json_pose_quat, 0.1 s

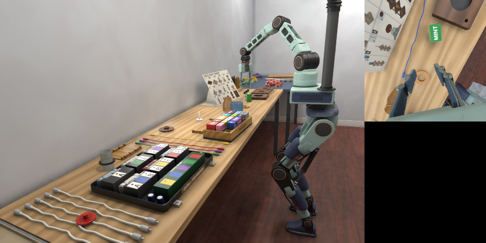R 476 -346 911, 0 1 -100, -83 -55 0, 58. Base. Camera -2 1692 1235, 45 -85 -28, -89 -45 -7
{"arm": {"position": [0.476, -0.346, 0.911], "rotation": [0.002, -0.882, 0.472, 0.003], "gripper": 0.058}, "base": [0.000, 0.000, 0.000]}

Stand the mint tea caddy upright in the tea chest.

{"arm": {"position": [0.478, -0.406, 0.908], "rotation": [0.001, -0.865, 0.502, 0.000]}}
